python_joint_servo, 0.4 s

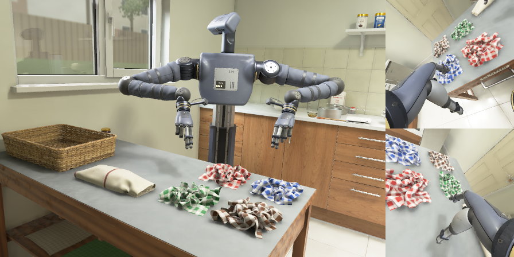R joints 62 55 -83 130 33 -70 66, 450 -153 142, 0 0 -100, 97 25 0, 96, tips 15 -12 123, 24 105 125, 7 107 125, -10 40 66, -21 39 60. L joints 28 80 -51 138 44 -51 40, 393 248 152, 1 0 -100, -91 42 0, 96, tips 15 12 123, 24 -106 124, 6 -107 125, -10 -40 66, -21 -39 60. Torso joints 753. Base. Camera 1678 -6 463, -97 -10 -21, -11 99 4
right.servo_j([1.079, 0.966, -1.457, 2.269, 0.583, -1.228, 1.160])
right.gripper.move(0.096)
right.move_thumb(0.015, -0.012, 0.123)
right.move_index(0.024, 0.105, 0.125)
right.move_middle(0.007, 0.107, 0.125)
right.move_ring(-0.010, 0.040, 0.066)
right.move_little(-0.021, 0.039, 0.060)
left.servo_j([0.494, 1.401, -0.883, 2.403, 0.775, -0.896, 0.702])
left.gripper.move(0.096)
left.move_thumb(0.015, 0.012, 0.123)
left.move_index(0.024, -0.106, 0.124)
left.move_middle(0.006, -0.107, 0.125)
left.move_ring(-0.010, -0.040, 0.066)
left.move_little(-0.021, -0.039, 0.060)
torso.move(0.753)
base.move(0.000, 0.000, 0.000)

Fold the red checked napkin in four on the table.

right.servo_j([1.061, 0.939, -1.465, 2.278, 0.550, -1.247, 1.182])
right.gripper.move(0.076)
right.move_thumb(0.015, 0.003, 0.124)
right.move_index(0.024, 0.093, 0.126)
right.move_middle(0.007, 0.094, 0.125)
right.move_ring(-0.010, 0.040, 0.067)
left.servo_j([0.504, 1.370, -0.895, 2.375, 0.808, -0.879, 0.614])
left.gripper.move(0.072)
left.move_thumb(0.015, -0.005, 0.125)
left.move_index(0.024, -0.089, 0.125)
left.move_middle(0.006, -0.094, 0.125)
left.move_little(-0.021, -0.039, 0.059)
